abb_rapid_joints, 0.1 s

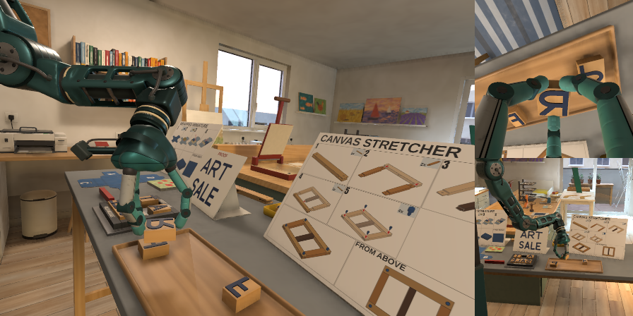R joints 3 24 68 -41 -98 -81, 505 -97 98, 3 -2 -100, 26 97 -1, 42, tips 0 -17 153, 15 8 152, -47 27 153. Torso joints 834. Base. Camera 635 -498 271, 4 99 -14, 100 -3 7
MoveAbsJ [3.1,24.5,67.8,-40.5,-97.8,-81.3], vmax, fine, tool0;
g_MoveTo 41.7;
Set_thumb [0.0,-16.5,152.9];
Set_index [14.6,8.4,151.7];
Set_middle [-46.8,27.0,153.0];
Set_torso [833.9];
Set_base [0.0,0.0,0.0];

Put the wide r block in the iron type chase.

MoveAbsJ [0.8,23.4,69.6,-39.4,-103.3,-71.0], vmax, fine, tool0;
g_MoveTo 26.6;
Set_thumb [0.0,-15.6,152.3];
Set_index [12.7,7.5,150.7];
Set_middle [-35.4,20.0,152.0];
Set_base [-0.2,0.0,0.0];
